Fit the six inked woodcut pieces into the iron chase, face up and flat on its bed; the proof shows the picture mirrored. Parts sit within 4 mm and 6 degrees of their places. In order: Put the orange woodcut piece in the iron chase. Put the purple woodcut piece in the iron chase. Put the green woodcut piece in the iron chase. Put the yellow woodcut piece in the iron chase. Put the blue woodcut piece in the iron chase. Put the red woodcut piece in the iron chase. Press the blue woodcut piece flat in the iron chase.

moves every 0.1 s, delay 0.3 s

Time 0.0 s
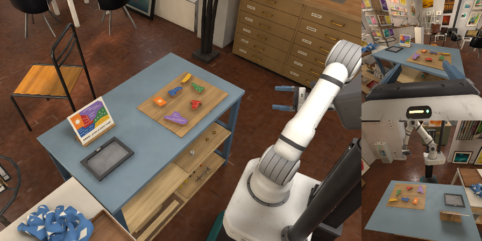C547 R603715492406518528527492596110e628625440

hold
B500500497
B500500489
B500500476
B500500461
R501500500 B500500446
B501501433
R501500500 B501501419
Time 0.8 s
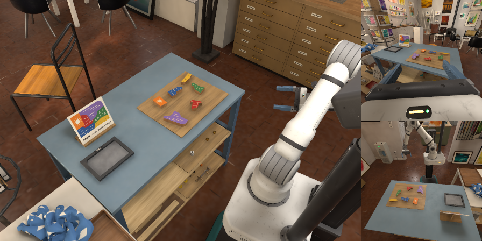C547 R606715491406518530529492595110e628625439

R501500500 B501502407
B500502397
R501500499 B501503389
R500501501500501500500 B501504384
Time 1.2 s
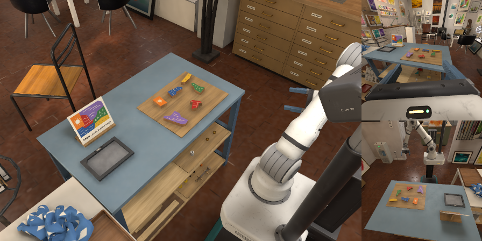C547 R621715490411518542542492591110e635625436

B500506381
R500499498 B502506378
B501508378
B498512389
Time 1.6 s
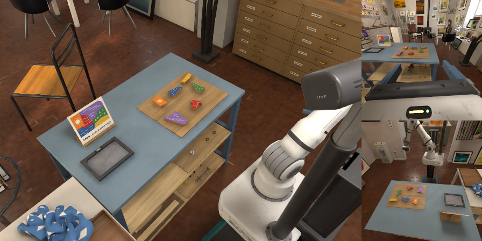C547 R643715483422518560560492580110e646625427

B500510394
B502509401
B499514418
B497516430
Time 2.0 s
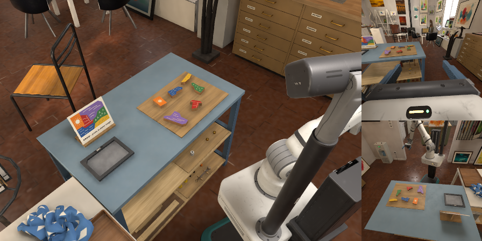C547 R667715468439517577577491563110e656625414

R499499498 B499513443
R502503506 B499515456
R498500501500499500500 B498517474
B503517483
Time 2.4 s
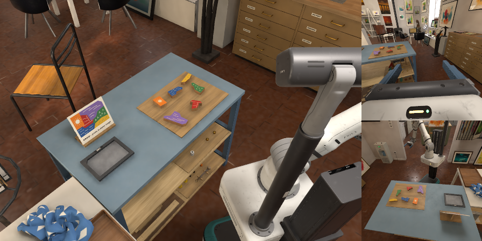C547 R682715456454518587587492548110e661625404

R501501502 B512517488
B524517489
R498499503 B535515485
B543514483
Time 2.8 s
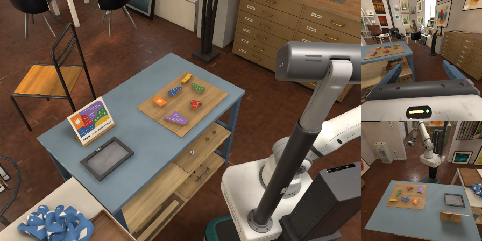C547 R684715455456518588589492546110e663625401

B549513482
B552512482
B551512481
B546511481
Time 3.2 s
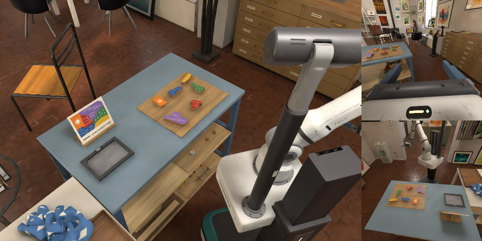C547 R679715471455518588588492547110e659625416

B539511481
B530510481
B518510481
hold
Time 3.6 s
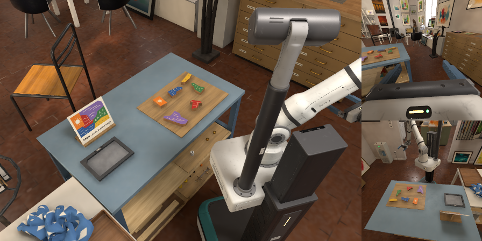C547 R673715491455518588588492547110e653625435

hold
hold
hold
hold
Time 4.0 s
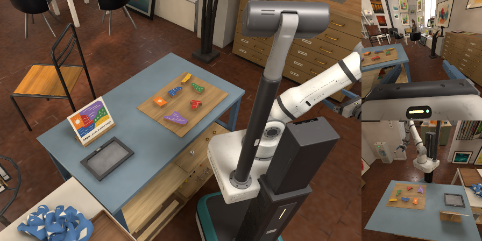C547 R672715496457518588589492545110e651625443

hold
hold
hold
hold
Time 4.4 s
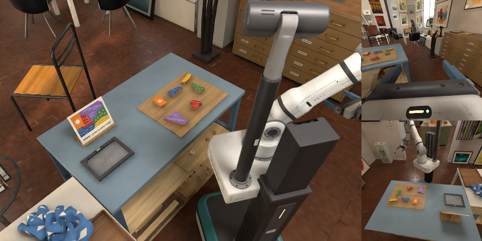C547 R673715495457518589589492544110e651625442

hold
R495502512501495495500 B500500500
R490505525502489489500
R483508540503483484500
R478509546505479480496
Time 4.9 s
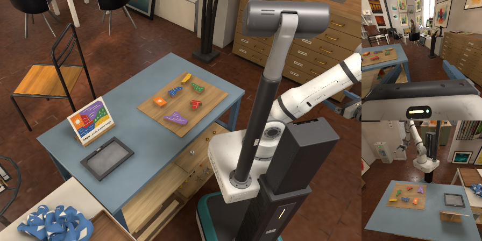C547 R674715495458518589589492544110e651625442

R470510552508475477500
R464511557510472476497
R460512557511471476500
R457512554513471477500
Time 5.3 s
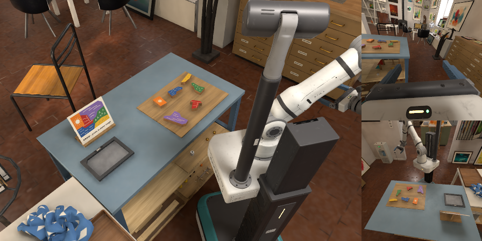C547 R667718509444524579574472561108e651626454

R454511551515471479500
R451510549516471480497
R448510546517471482500
R445510542517471483500
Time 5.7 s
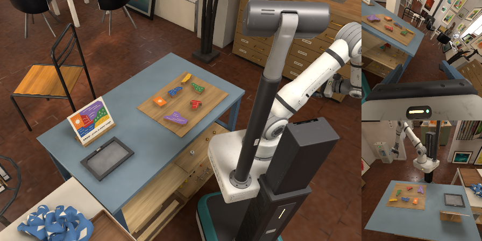C547 R651723531425535557530442576105e646627473

R443510539518471485500
R442509536519471486496
R439509532519470487500
R438509530519471489500
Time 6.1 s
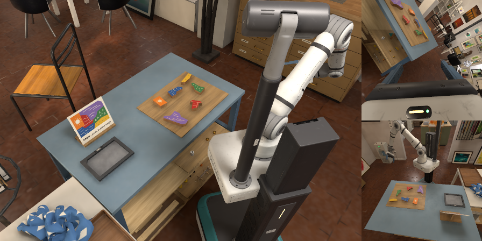C547 R629727550417545532482423562102e636629490

R436509526520471491500
R435509523520471492497
R433507519520471493500
R432507515519471494500
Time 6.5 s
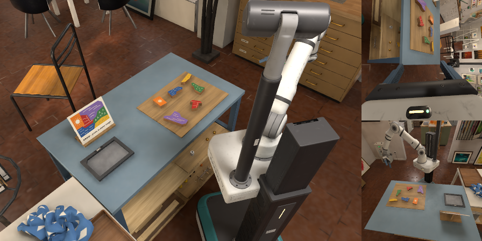C547 R604731563417554510449418524098e622631504

R432507511519471495500
R432508508519471496495
R431508504519471498500
R431508501519472499500
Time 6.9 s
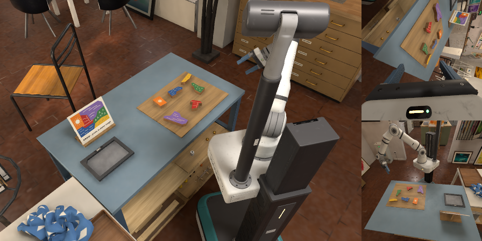C547 R577735571422562492441423477095e605633512

R431507497519472499500
R431507494518472500500
R431508491517472501500
R432509488517472502500
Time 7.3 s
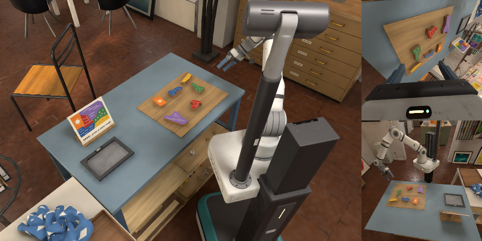C547 R548738573431569479457437435090e587635517

R433508484517472502500
R433508480516472503500
R434510477516473504500
R435511474515473504500
